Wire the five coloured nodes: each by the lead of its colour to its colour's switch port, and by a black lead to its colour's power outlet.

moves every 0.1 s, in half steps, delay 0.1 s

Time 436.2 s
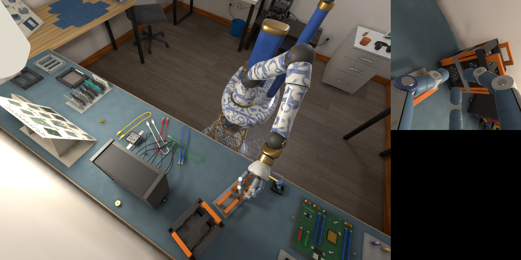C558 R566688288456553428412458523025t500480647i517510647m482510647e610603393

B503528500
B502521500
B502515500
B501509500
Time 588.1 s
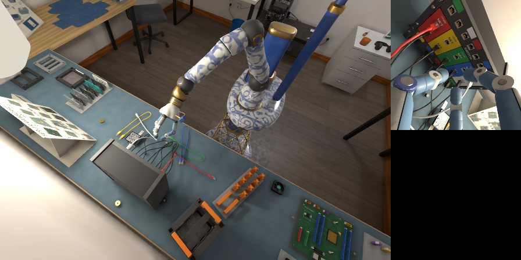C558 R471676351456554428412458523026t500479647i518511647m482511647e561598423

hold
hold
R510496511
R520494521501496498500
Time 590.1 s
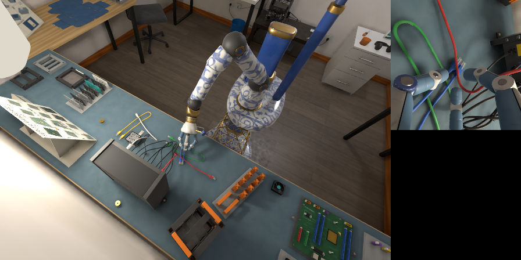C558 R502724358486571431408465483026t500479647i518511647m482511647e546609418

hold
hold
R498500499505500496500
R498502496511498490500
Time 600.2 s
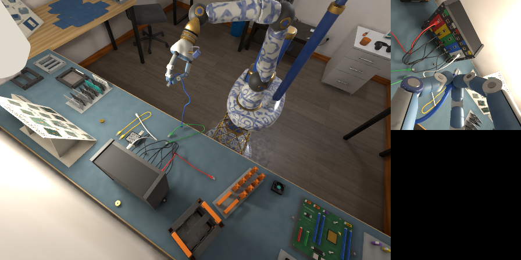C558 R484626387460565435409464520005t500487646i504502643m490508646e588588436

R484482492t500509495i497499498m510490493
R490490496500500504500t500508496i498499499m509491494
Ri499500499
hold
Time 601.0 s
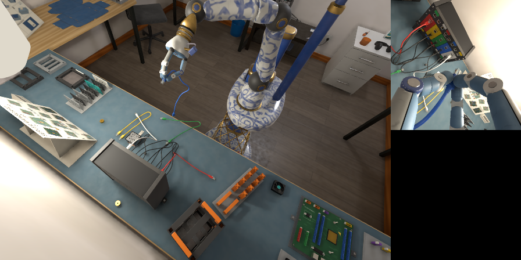C558 R480623386458563434410460520005t500487646i504502642m490508646e587588436

hold
Rm510490493
hold
hold
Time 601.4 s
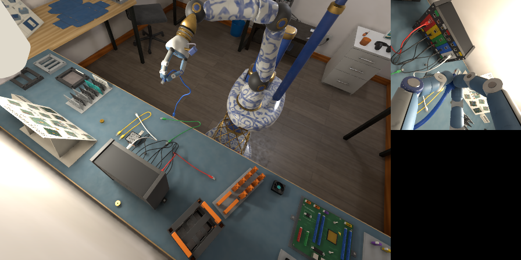C558 R480623386458563434410460520005t500487646i504502642m490508646e587588436

hold
hold
hold
Ri497499499
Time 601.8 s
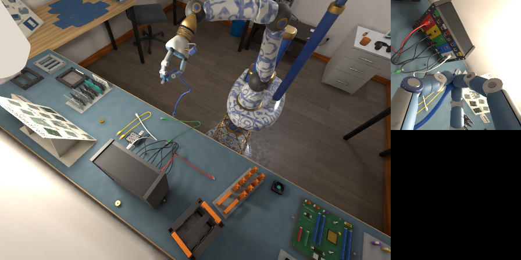C558 R480623386458563434410460520005t500487646i504502642m490508646e587588436

hold
hold
hold
hold
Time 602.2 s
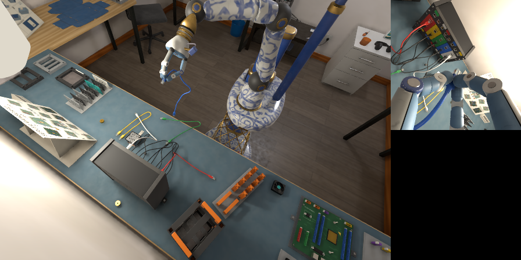C558 R480623386458563434410460520005t500487646i504502643m490508646e587588436

hold
Rt500509496i498499499m509490494
R498500499
R487500502498500499500
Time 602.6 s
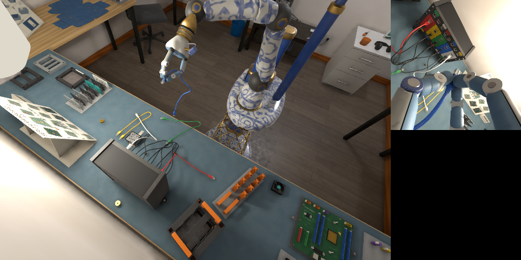C558 R480623386458563434410460520005t500487646i504502643m490508646e587588436

R471500501496502500500t500508496i499500500m508490494
R450502505493504500500m508491494
R432502508491504499500i500500501m507491495
R412504509488504500500t500507496e420522508
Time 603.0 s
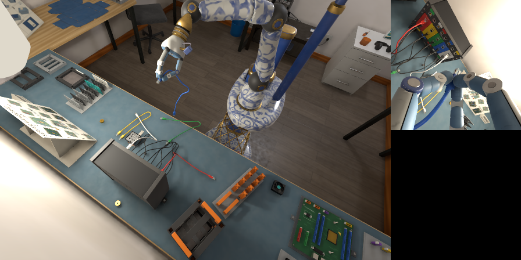C558 R473623386457560433410462522006t500486646i504502643m490508646e578590435

R398510510486506501500t500506497i501501501m506492496
R392516511485506502500t500507496i501500500m506492495
R396522509487504502500m507492495
R409528507489504503500t500508496i499500499
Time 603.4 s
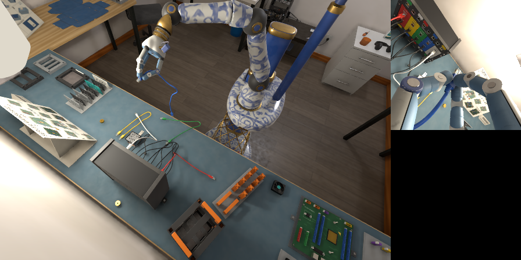C558 R452625388455554429411464528006t500486646i505503643m489508646e558598437

R426532506490504501500t500510495i497498498m510490493
R446536504492504502500t500512494i494497496m513489491
R463542503i493496496m514488491
R477552503t500511495i495497498m511489493
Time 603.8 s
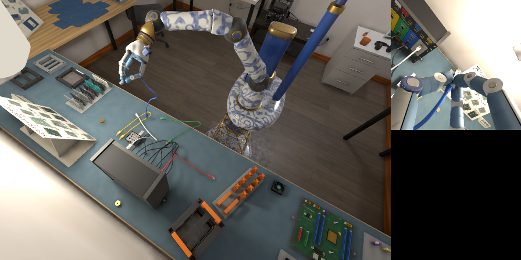C558 R438631389454551427412466532006t500487646i505502643m490508646e548605438

R486564501499502502500t500509496i498499499m509490494
R493574500i499499499
R498574499t500508497i500500499m508491495
R501564494t500507497i501500501m507491495
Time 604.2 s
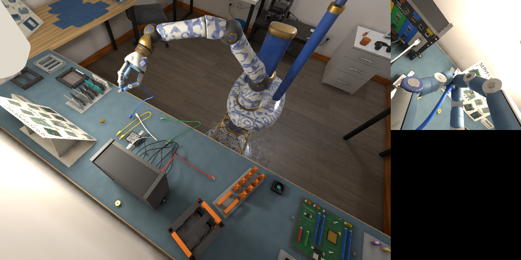C558 R435646389453549427412465533005t500487646i504502643m490508646e544608440

R503554488
R504548474i501501501m506492495
R505544461t500506497i502501501m505493496
R510542441501500498500t500505497
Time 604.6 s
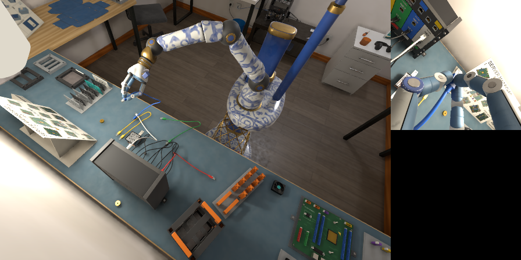C558 R435657386453549427412465533006t500487646i505503643m489509646e543609439

R514540424i502501501m505493497
R522544415t500506497i500501500m505493496
R529548419t500507496i497499498m507492495
R538554427t500507497
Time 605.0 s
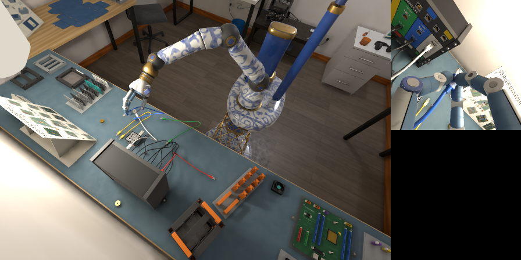C558 R438667370453549427412465533007t500486646i506504644m489509646e542610433

R541558433t500509496i495497497m509490494
R542566439m510490494
R539568444
R529562449i497498498
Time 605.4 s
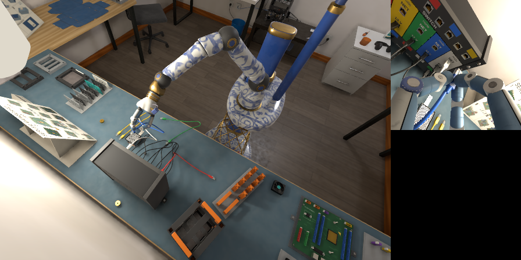C558 R446680356453549427412465533006t500487646i505503643m490509646e540612432

R515554456501500498500
R504548458i499499500m509490494
R496540460
R492530467t500508496i499500500m508491494
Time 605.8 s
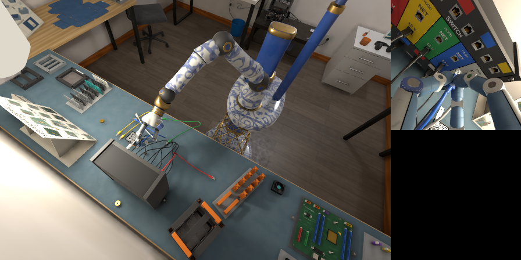C558 R449691346453549427412466533006t500487646i505502643m490508646e535618429

R490518478
R495508490i501500500
Rm507491495
Ri501501501
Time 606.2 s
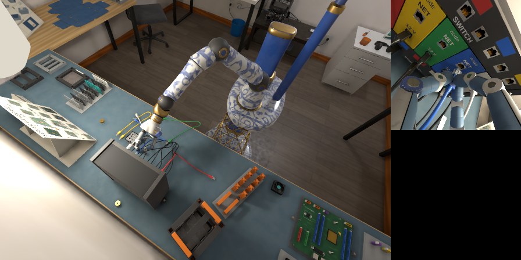C558 R447695342453549427412466533006t500487646i505502643m490509646e533621427

Rm508490494
Ri499500500
R498500499
R494502491506500499500i499500500
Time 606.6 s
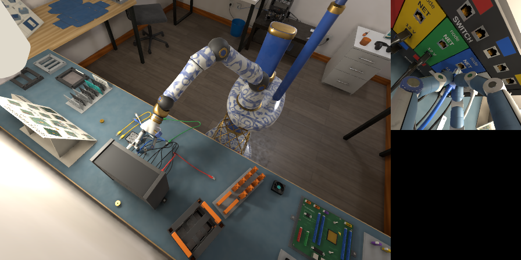C558 R447695342453549427412466533006t500487646i506503643m490509646e533621427

R488502485509502496500
R489500487508502498500
R494498491i501500500
hold
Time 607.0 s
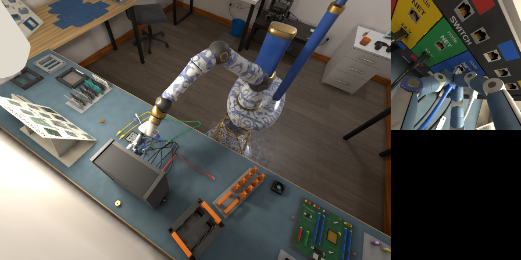C558 R446695340453553429412465532006t500487646i505503644m490509646e534621422

hold
hold
hold
hold
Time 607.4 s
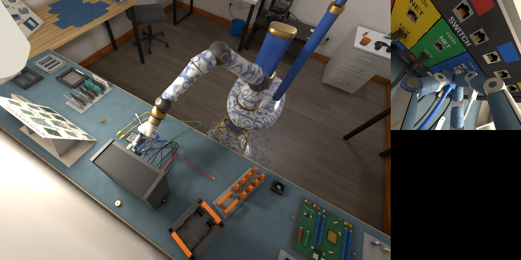C558 R445695340453554430412465532007t500487646i506503643m490509646e534621421

Rt499509496i499500500m509490494
hold
R500500500
R500502500
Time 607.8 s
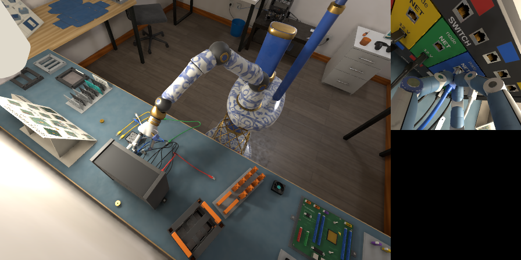C558 R445695340453554430412465532006t500487646i506503644m490509646e534621421

hold
Ri501500501m508490494
hold
Rt499507496i501501501m507490494
